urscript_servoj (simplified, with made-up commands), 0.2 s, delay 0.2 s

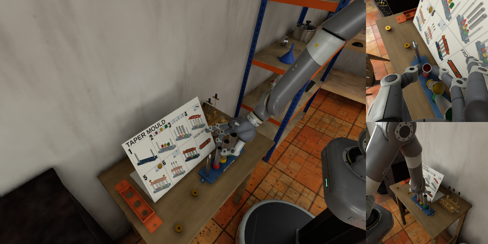R joints 53 31 36 140 105 21 -86, 520 6 155, 51 40 -76, 63 -77 1, 16, tips 0 -21 175, 30 101 174, 0 18 178, -30 104 173. Torso joints 817. Base. Camera 449 552 822, 30 -65 -69, -91 -41 -1
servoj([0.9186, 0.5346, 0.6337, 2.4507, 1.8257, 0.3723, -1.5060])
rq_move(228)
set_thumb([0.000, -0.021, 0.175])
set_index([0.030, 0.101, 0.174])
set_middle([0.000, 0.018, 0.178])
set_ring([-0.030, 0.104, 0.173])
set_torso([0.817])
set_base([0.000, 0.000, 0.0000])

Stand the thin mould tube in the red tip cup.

servoj([0.9388, 0.5292, 0.6600, 2.4522, 1.8163, 0.3575, -1.4845])
rq_move(218)
set_thumb([0.000, -0.025, 0.176])
set_middle([0.000, 0.020, 0.178])
set_ring([-0.030, 0.103, 0.173])
